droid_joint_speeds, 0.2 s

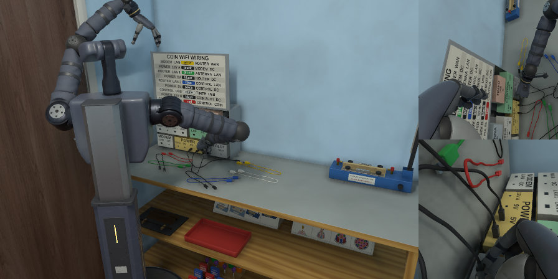R joints 28 66 -56 97 29 -17 -18, 572 -374 805, 61 -36 -71, 50 86 0, 0, tips 17 35 123, 16 56 125, 7 45 62, -10 43 56, -22 42 51. L joints 143 -3 -85 42 -47 96 156, 423 -93 1450, 15 16 -97, -13 98 14, 96, tips 15 12 123, 21 -106 124, 4 -106 125, -13 -107 122, -28 -104 102. Torso joints 701. Base. Camera -1350 -373 1599, 94 -1 -35, -2 -100 -3

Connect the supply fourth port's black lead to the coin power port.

[0.00, 0.00, 0.00, 0.00, 0.00, 0.00, 0.00, 1.00, -0.013, -0.119, 0.057, -0.028, 0.125, 0.068, 0.000, 0.000, 0.000, 0.000, 0.000, 0.000, 0.000, 0.000, 0.000, 0.00, 0.01, 0.00, 0.01, 0.00, 0.00, 0.00, 0.00, 0.000, 0.000, 0.000, 0.000, 0.000, 0.000, 0.000, 0.000, 0.000, 0.000, 0.000, 0.000, 0.000, 0.000, 0.000, 0.000, 0.000, 0.000, 0.00]
